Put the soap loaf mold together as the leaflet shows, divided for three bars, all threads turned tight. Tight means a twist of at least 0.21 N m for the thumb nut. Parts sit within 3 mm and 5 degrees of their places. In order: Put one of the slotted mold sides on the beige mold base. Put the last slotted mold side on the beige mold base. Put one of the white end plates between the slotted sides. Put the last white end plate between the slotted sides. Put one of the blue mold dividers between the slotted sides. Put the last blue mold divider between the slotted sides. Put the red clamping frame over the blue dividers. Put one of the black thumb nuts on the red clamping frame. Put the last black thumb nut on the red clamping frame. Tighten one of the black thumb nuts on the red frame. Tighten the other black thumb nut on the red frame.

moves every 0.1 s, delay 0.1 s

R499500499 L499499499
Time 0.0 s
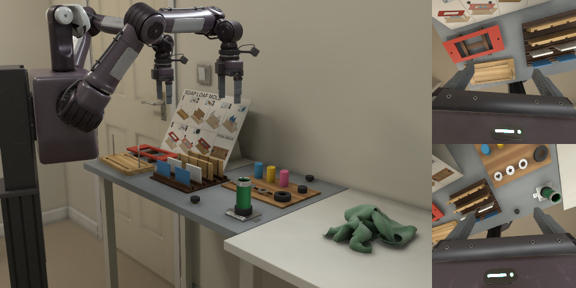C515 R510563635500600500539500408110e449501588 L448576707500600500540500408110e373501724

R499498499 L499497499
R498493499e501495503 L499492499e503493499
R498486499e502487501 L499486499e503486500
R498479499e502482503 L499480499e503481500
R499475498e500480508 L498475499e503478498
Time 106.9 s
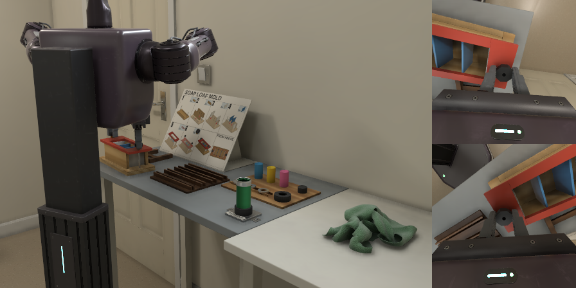C515 R425616683500600500493500600028e487518653 L392616727500600500444500583028e334514694

R501500499499553500500e499502501 L500500499500555499500e499506500
R500500499499553500500e499499500 L500500499500554499500
R500500498499553500500e499498500 L500500499500554499500
R500500498499553500500 L500500499500555500500
R500500498499550500500e499504501 L500500499500551500500
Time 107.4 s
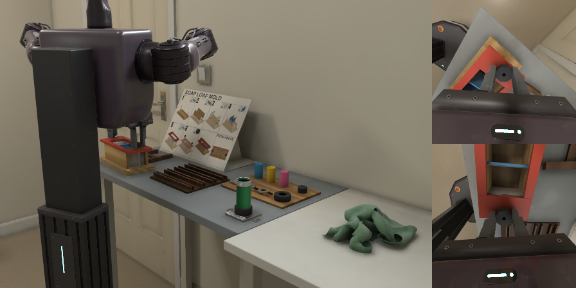C515 R426616684500600500581500558028e487520653 L392616727500600500544500590028e334513694

R500500498500531500500e499496500 L500500499500532499500
hold
R500500498499501500500
hold
hold
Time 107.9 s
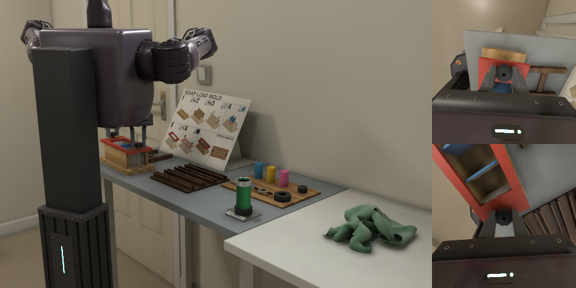C515 R426616684500600500597500524028e487519653 L392616727500600500575500567028e334512694

R500500498500500500510 L500500499500500500510
hold
hold
hold
hold
R501499499
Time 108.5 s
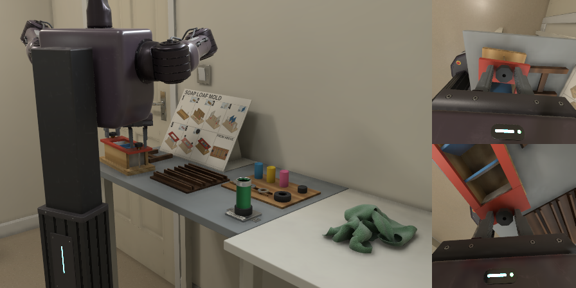C515 R425616683500600500597500524038e487519653 L392616727500600500575500566038e334512694

R501499499500496500500 L501498498500495500500
R501499498500477501500 L501498498500476500500
R500499498500456501500e493488500 L500499498500456500500
R500499499500446500500 L500500499500447500500
R500500499501444500500e489482499 L500499499500445500500
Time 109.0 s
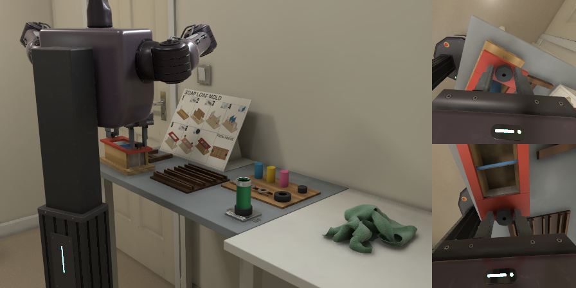C515 R425616684500600499569501572038e485514652 L392616727500600500528500596038e333515694

R501500498500445500500 L500499499500444500500
R501499498500445500500 L500499498500444500500
R501499499500445500500e488483498 L501499498500444500500
R501499499500445500500 L501499498500445500500
R501499498500445501500e494491498 L500499499500445500500
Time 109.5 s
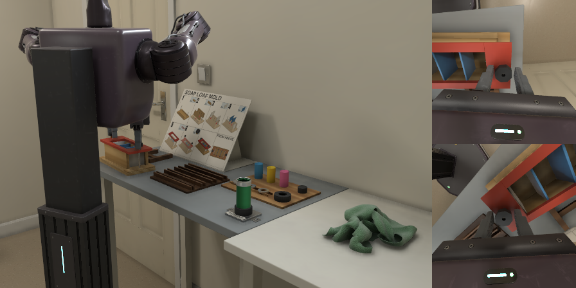C515 R426616684500600499471501596038e479504651 L392616727501600500430501571038e331519694

R500499498500445501500e500501500 L500499499500445500500e502504501
R501499499501444500500e502505501 L501499499500445500500
R501500499501444500500e500503501 L501499498500445500500
R500500498500445500500e497501501 L500499498500444500500
R500499498500445500500e499501501 L500499498499445500500
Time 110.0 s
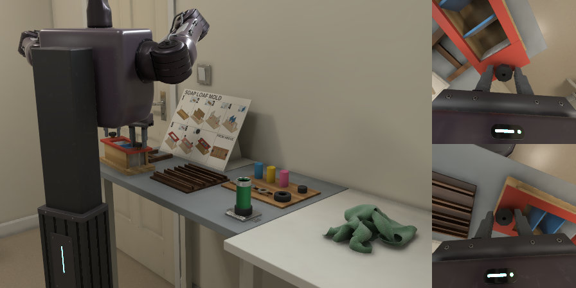C515 R426616684500600500402500522038e479504651 L392616727501600500404501474038e330522693

R500499498500445501500e500500500 L500499498499445500500
R500499498500445501500e498499500 L501500499500445500500e503500502
R501499499500445500500e497502501 L501499499500445501500
R501500499501444500500e499503501 L501498498500444500500
R501500498500444500500e500503501 L500499498500444500500e502501501
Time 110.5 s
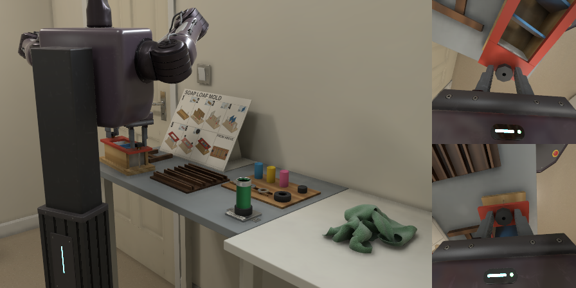C515 R426616684500600500433500426038e479504651 L392616727501600500475500403038e330523693

R501499498500445500500e499501500 L500500498499445500500e504496503
R500499499500445501500e499500500 L501499499500445500500
R500499499500445500500e500502501 L501498499500445500500
R501499499500445500500e498501501 L500499498500445500500e502500501
R500500498500444500500e498500500 L500500499500444500500
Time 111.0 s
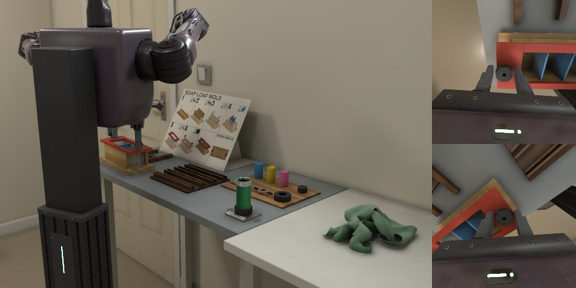C515 R426616684500600499532499405038e479504651 L392616727500600500572500431038e330523693

R500500498500444500500 L500499499500444500500e502502501
R501499498500449500461 L500499498500448500461
R501499499500469501500 L500499498500468500500
R500499499500489501500
hold
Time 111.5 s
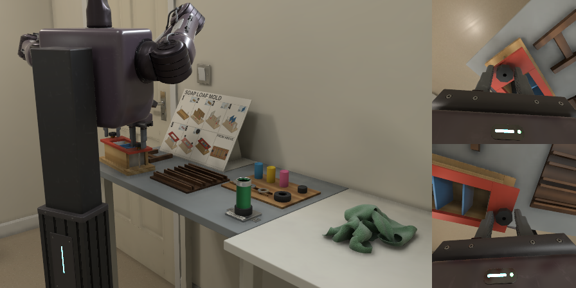C515 R425616683500600499586500449030e476500650 L391616727500600500600500495033e330524693

L501499499500500500500
hold
R501499499501504500500 L500499499500504500500
R501499499500524500500 L500499499500524500500
R501499499500546500500 L500499499500545500500e505494502
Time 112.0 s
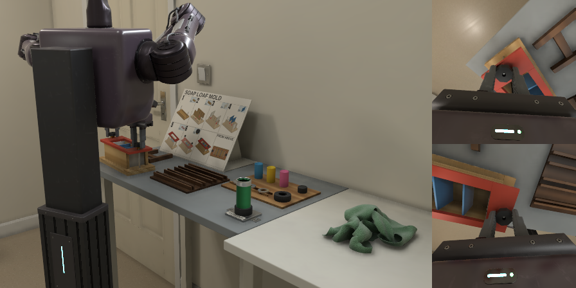C515 R425616684500600499577500436028e477501650 L392616727501600500598499479028e330524693

R501500498500556500500 L500499499500554500500
R501500498500557499500 L500499499500556500500
R500500498500556499500 L500499499501556500500e503494501
R500500498500557500500 L500499499501556500500
R501500498500557500500 L500499499500556500500
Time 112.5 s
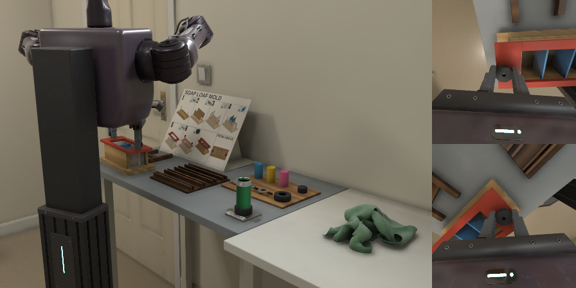C515 R426616684500600500480500402028e484511652 L392616727500600500531500405028e331520694

R501500498499557500500 L500499499501555500500e504493501
R501500498499557500500 L500499499501555500500
R500500497499557500500e502511501 L500499499501556500500
R500500497499557500500e499505501 L500499499501556500500
R500500497499556500500e497502501 L500499499501556500500
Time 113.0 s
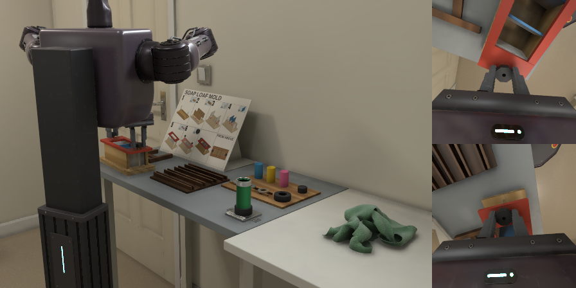C515 R426616684500600500404500472028e487519653 L392616727500600500432500426028e333517694

R500500497499557500500e498504501 L500499499501556499500
R500500497499557500500e498501501 L500499499501556499500e501500500
R500500497499557500500e499499500 L500499499501555499500
R500500497499556500500e500501500 L500499499501555499500
R500500497499556500500e499501501 L501499499500556499500e501503501
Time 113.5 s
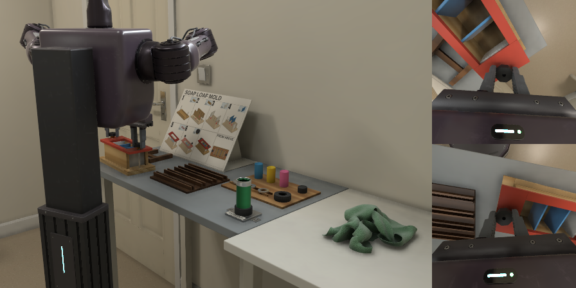C515 R426616684500600500430500572028e487519653 L392616727500600500403500523028e333514694

R500500497499557500500e498503501 L501499499500556499500
R499500498500557500500e500500500 L501499499501556499500
R500500498500557501500e499502500 L500499499500556499500e499501500
R499500498500557501500e501501500 L501499499500555499500
R499500498500557500500e500499500 L500499499500556499500
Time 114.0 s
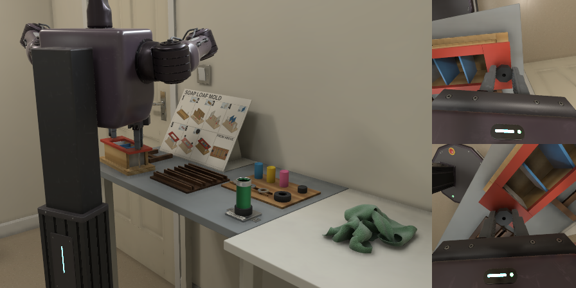C515 R426616684500600500531500595028e487519653 L392616727500600500473500596028e333515694

R500500498500557500500e500503500 L501499499500556499500e500504501
R500500498500557501500e501501500 L500499499500556499500
R500500499500557500500 L500499499500555499500
R500500499500553500500e501511501 L500499499500552500500
R500500499500533500500 L500499499500533500500
